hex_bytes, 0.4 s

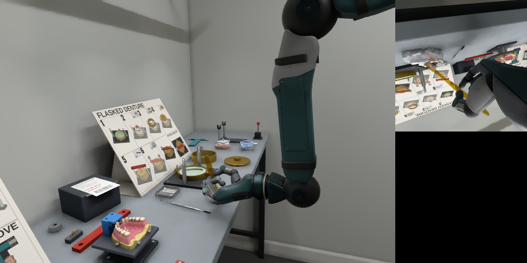R 23 266 655, -51 -28 81, -80 49 -34, 2, tips 17 34 106, 18 57 109, 7 45 62. Base. Camera 364, -1 22 98, 100 4 0

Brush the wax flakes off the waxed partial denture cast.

7A37A585780C8067F9FF680080080080080680F800800800800800800
